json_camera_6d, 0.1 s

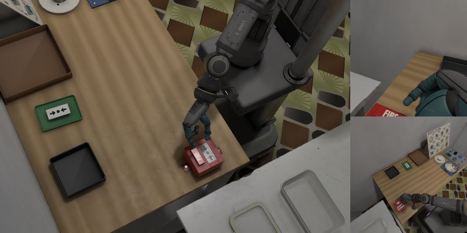R 69 66 1237, 23 84 49, -87 40 -29, 19, tips 13 17 105, 13 61 106, 5 36 62. Base. Camera 1232, 10 -43 -90
{"arm": {"position": [0.069, 0.066, 1.237], "rotation": [0.438, 0.357, -0.825, -0.869, 0.404, -0.287], "gripper": 0.019, "thumb": [0.013, 0.017, 0.105], "index": [0.013, 0.061, 0.106], "middle": [0.005, 0.036, 0.062]}, "base": [0.000, 0.000, 0.000]}

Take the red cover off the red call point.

{"arm": {"position": [0.066, 0.098, 1.247], "rotation": [0.437, 0.353, -0.827, -0.869, 0.402, -0.288], "gripper": 0.018, "thumb": [0.013, 0.017, 0.105], "index": [0.013, 0.061, 0.106], "middle": [0.005, 0.036, 0.062]}, "base": [0.000, 0.000, 0.000]}
